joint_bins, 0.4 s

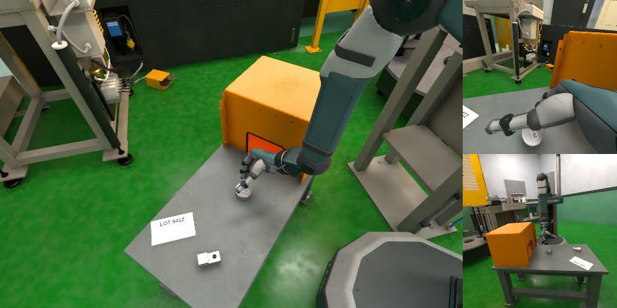R joints 4 77 101 -47 49, 617 0 93, 37 43 -82, 76 -65 -1, 46, tips 69 -12 111, 21 48 121, 4 50 120. Torso joints 487. Camera 402 385 722, 36 -54 -76, -85 -52 -4

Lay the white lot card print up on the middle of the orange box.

121 129 123 124 112 110 137 130 122 128 128 128 128 128 128 128
